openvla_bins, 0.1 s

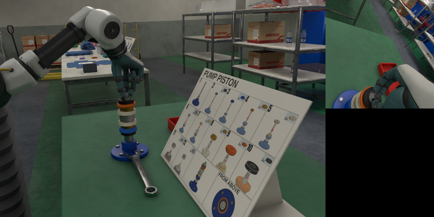R -112 -48 902, 3 96 28, 39 -27 88, 15, tips 14 33 124, 24 61 125, 7 64 126, -10 40 63, -21 39 56. Base. Camera 1209, -4 -96 -29

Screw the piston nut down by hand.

128 128 128 130 164 139 0 128 129 128 128 127 127 128 128 128 128 128 128 128 128 128 128 128 128
